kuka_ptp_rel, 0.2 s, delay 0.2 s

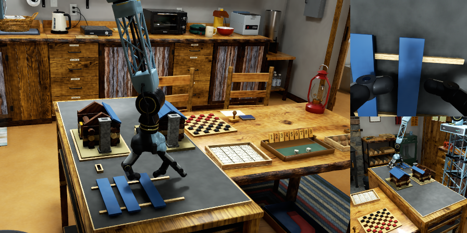R joints 40 81 2 83 -8 17 -33, 584 -417 909, -1 0 -100, 100 1 -1, 45, tips 0 -35 158, 30 123 159, 0 33 160, -30 125 157. Torso joints 938. Camera 226 -1469 1564, 37 86 -36, 93 -37 7

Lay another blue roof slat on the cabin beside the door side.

PTP_REL {A1 -0.02, A2 0.73, A3 0.01, A4 -0.85, A5 -0.01, A6 0.13, A7 0.01}
